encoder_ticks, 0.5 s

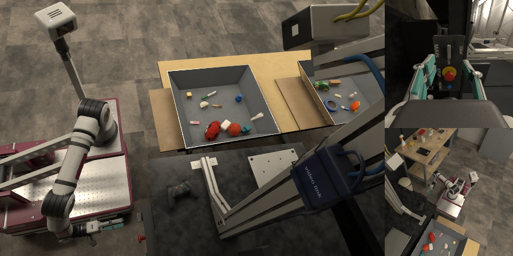R joints 113 92 -7 82 69 99 94, 336 -415 35, 100 0 1, -1 -2 100, 60. Torso joints 336. Camera 470 -650 1374, 23 45 -86, 96 -24 14
3329,3093,1968,2978,2828,3179,3118,60,336

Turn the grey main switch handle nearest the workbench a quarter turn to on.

done
